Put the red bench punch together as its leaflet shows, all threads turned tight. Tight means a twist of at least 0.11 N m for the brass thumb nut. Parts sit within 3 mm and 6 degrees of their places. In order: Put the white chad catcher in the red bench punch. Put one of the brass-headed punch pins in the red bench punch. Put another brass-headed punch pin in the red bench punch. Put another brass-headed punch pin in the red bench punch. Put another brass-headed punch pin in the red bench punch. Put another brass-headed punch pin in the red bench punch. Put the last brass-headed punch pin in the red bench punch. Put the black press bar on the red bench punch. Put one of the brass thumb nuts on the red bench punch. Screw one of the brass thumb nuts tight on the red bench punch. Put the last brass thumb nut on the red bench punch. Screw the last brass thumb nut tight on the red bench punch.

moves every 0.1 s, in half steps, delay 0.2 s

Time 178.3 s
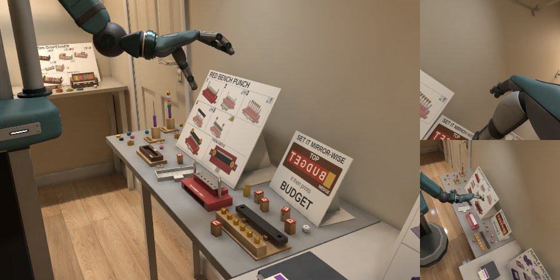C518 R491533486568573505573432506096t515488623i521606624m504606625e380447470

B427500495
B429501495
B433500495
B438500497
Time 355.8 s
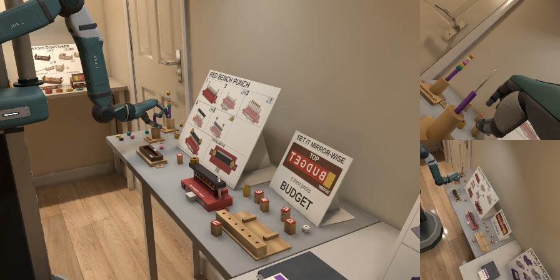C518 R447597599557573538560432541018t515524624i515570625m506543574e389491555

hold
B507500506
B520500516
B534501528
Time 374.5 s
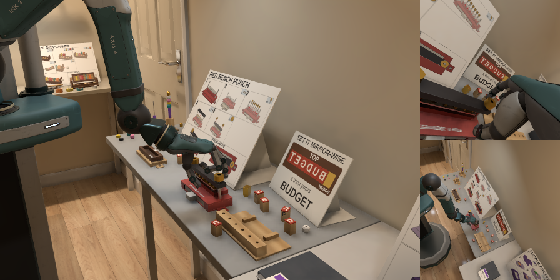C518 R491599469530595499595470497036t515513624i522584626m506544574e428471467

R483500493i497486499
R481500499i499485499
R482500505i499486499
R484500509
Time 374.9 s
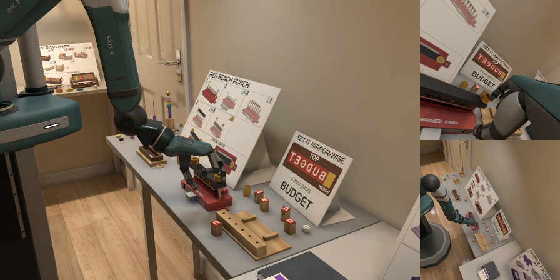C518 R489599466530596499595470494035t515513624i515582625m506544574e427471466

R487500513499496502500
R490502515i502497500
R495502518500496500500i502500500
R499502519500496500500i501503501
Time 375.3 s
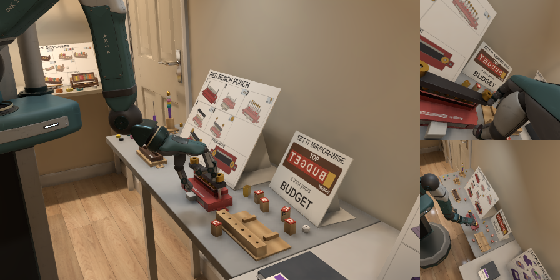C518 R486599467529596499596471495029t515513624i514571624m506543574e427470466

R502500518500494500500i501506501
R505500518i500508501
R509500516500496500500i500510501
R513502513i500511501
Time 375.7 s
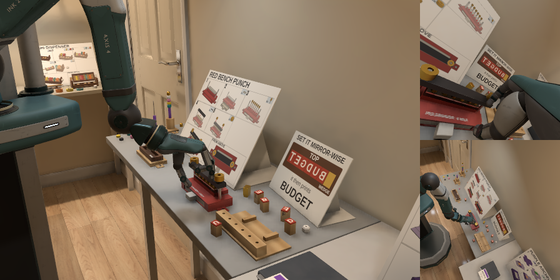C518 R485599471529596500596471498029t515513624i516571625m506544574e427470468

R516500508500498500500i500512501
R518500505i499514500
R519500501i498514500
R516500494i498514500
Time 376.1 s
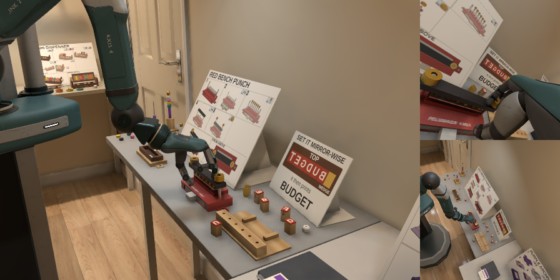C518 R487599473529596500596471500030t515513624i517573625m506544574e427471469

R513498487500502500500i497509499
R510498485
R506500484500504500500i498500500
R501500484i499497500
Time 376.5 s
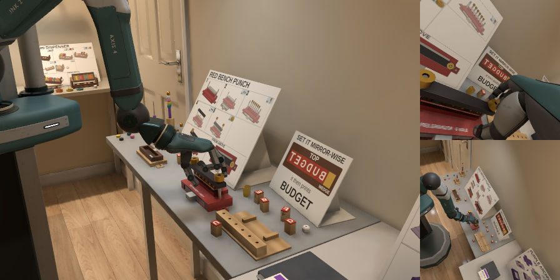C518 R490599472529596500596471499038t515513624i515588625m506544574e427471469

R498500482500504500500i500495501
R495500482500504500500i500493500
R491500484i500492500
R488500489500502500500i500491500
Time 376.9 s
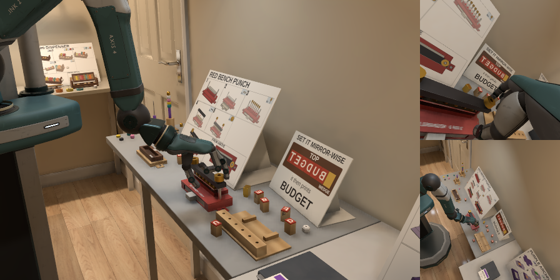C518 R490599469529596499596471497038t515513624i514588625m506544574e428471467

R486500493500502500500i501491500
R485500497i502490500
R484500502i502489500
R486500507i502489500
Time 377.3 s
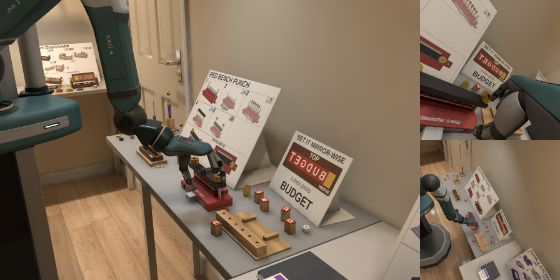C518 R488599466529596499596471495037t515513624i513586625m506544574e427471466

R487500513500498500500i503489500
R491500518500496500500
R494500520498494499500
R498502525i503497500
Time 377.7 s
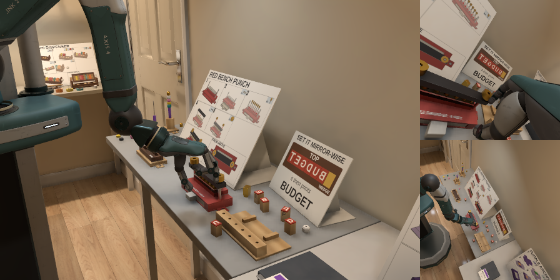C518 R486599467529596499595471495033t515513624i513578625m506544574e427471466

R504502527500494500500i503501501
R507502522i502505501
R510500517499496502500i501508501
R513500513499496502500i500509501
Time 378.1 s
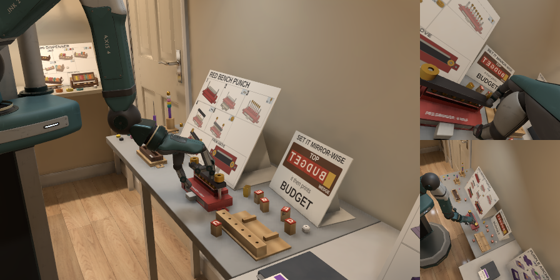C518 R485599471530595500595470498029t515513624i516571625m506544574e427471468

R517500511i500511501
R517500504i499512501
R516500498i499513500
R514498493i499511500
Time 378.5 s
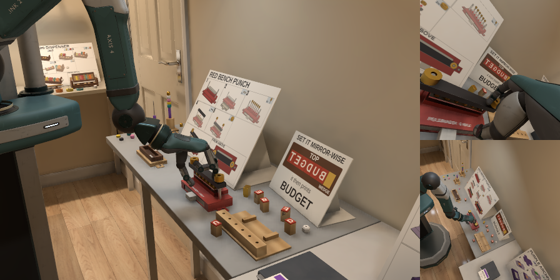C518 R487600473529596500596471500031t515513624i518574626m506544574e427471469

R513498487501502498500i498510500
R511498483501504498500
R507500483
R502500482500504500500i497499499
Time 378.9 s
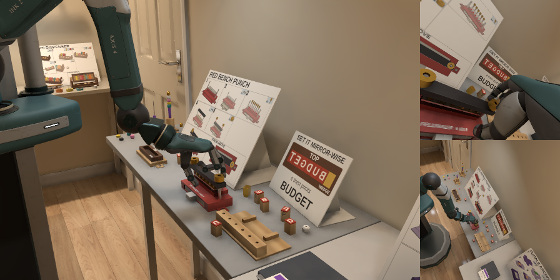C518 R490599472529596500596471499037t515513624i518586626m506544574e428471469

R498500482500504500500i497497499
R494500484500504500500i497495499
R492500487i499493500
R494500491500502500500i500492500
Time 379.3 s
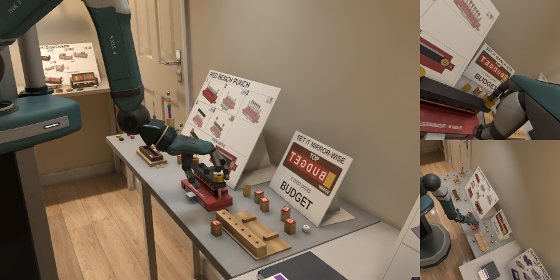C518 R490600468529596499596471497038t515513624i514588625m506544574e428472467

Ri501491500
Ri501491500
Ri501491500
Ri502491500
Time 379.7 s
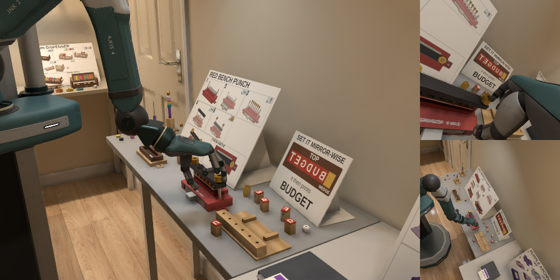C518 R489600467529596499595471495036t515513624i513584625m506544574e428471466

R496500502
Ri502492500
Ri502491500
R492500502i503491500
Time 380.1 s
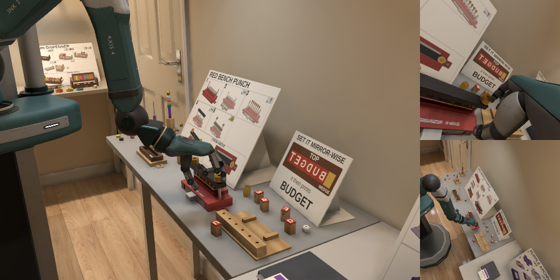C518 R489599467529596499595470495035t515513624i514582625m506544574e428471466

R488498499500500500500i503491500
R484500502i503491500
R484500506i503491500
R486500510
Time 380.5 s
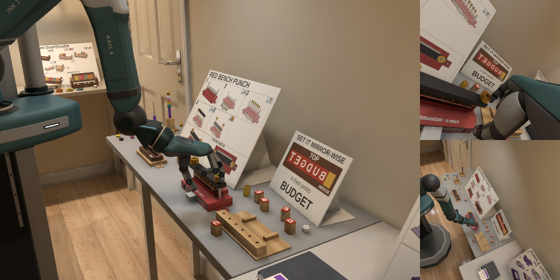C518 R488599466529596499595471495034t515513624i514581625m506544574e427471466

R488500514500496500500i502495500
R491500518i502497500
R494500523500494500500i502498500
R501500524i502500500
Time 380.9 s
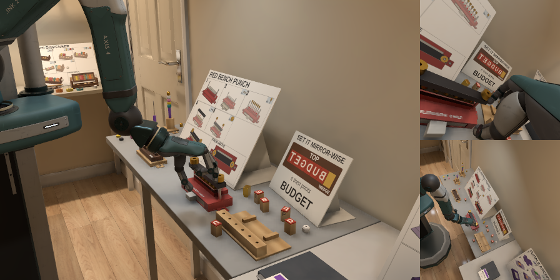C518 R486599467529596499595471495032t515513624i515576625m506544574e427471466

R503500524499494502500i502504500
R507500522500494500500i501507501
R509500518i501509501
R513500513500496500500i500510501
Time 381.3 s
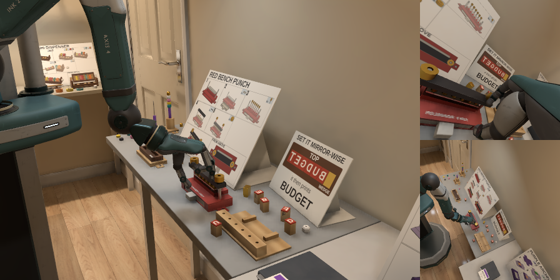C518 R485599470529596500596471498029t515513624i517571625m506544574e427470468

R515500510i499511501
R518500505i499513500
R517500499i498513500
R516498494i498513500
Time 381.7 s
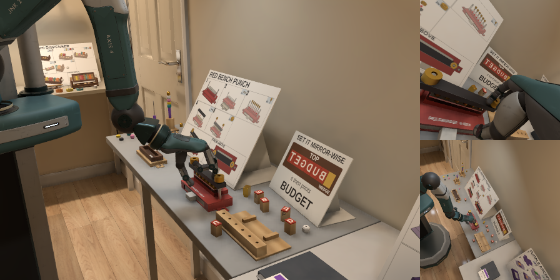C518 R487600473529596500596471500031t515513624i518575626m506544574e427471469

R515498488501502498500i498512500
R511498483501504498500i497508499
R506498484i497503499
R503498485500502500500i497498500
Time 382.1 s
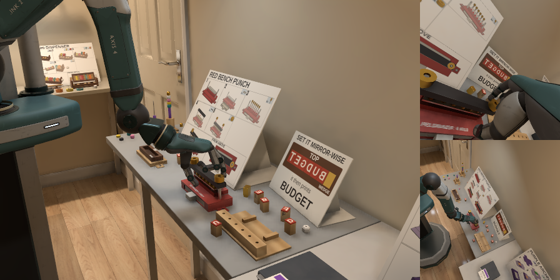C518 R489600472529596500596471499037t515513624i517588626m506544574e428471469

R501500484500504500500i498495500
R497500483i499493500
R494500484500504500500i500493500
R489500488i501492500
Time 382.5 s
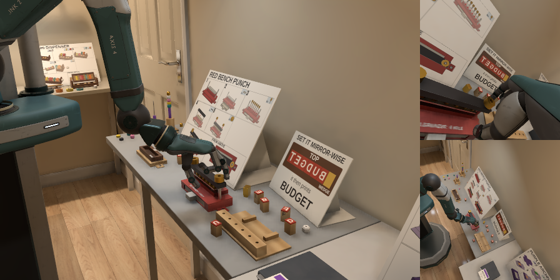C518 R490599469529596499596471497038t515513624i514588625m506544574e428471467

R487500491i501491500
R486500496i501491500
R486500500i502490500
R487500506i502490500
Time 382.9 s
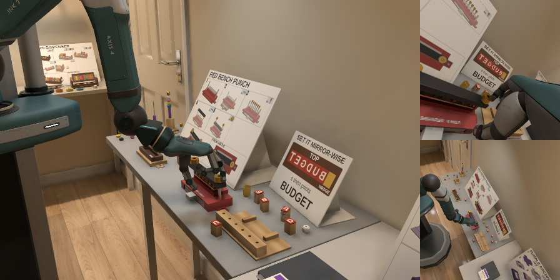C518 R488600467529596499595471495037t515513624i513585625m506544574e428471466

R487500508i503490500
R488500514500496500500
R492500519
R497500522500494500500i503497501
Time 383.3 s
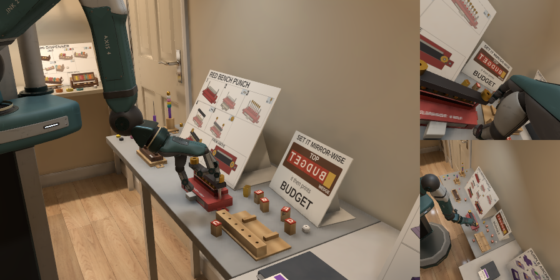C518 R486599467529596499595471495033t515513624i514578625m506544574e427471466

R501502524i503500501
R506502523500494500500i503504501
R509500518i502507501
R512500515500496500500i501508501
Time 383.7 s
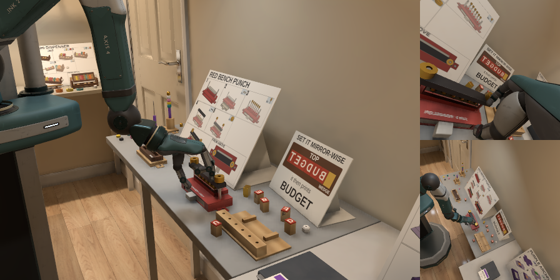C518 R485599470530596500595470497029t515513624i516571625m506544574e427471467

R513500513i500510501
R516500508i499512501
R517500504500498500500i499513500
R516500498i499514500
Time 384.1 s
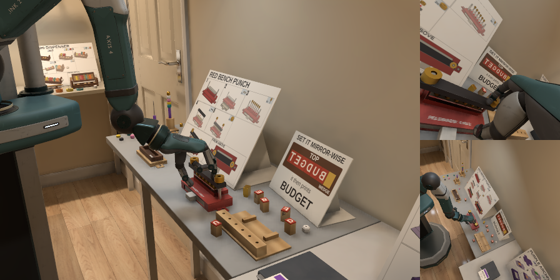C518 R486600473529596500596471499030t515513624i518573626m506544574e427471469

R516500494500500500500i498513499
R514498486500502500500i497511499
R511498483500504500500i498506499
R504498483i497501500
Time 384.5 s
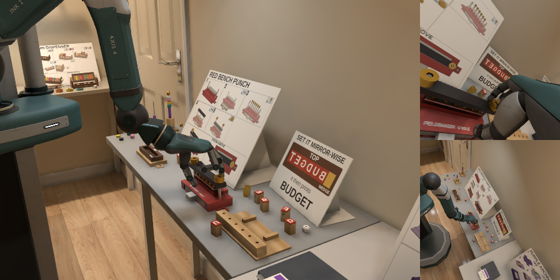C518 R489600473529596500596471500036t515513624i518584626m506544574e428472469

R500500486500504500500i498498500
R498500484i498496500
R497500483500504500500i499494500
R493500486i499492500
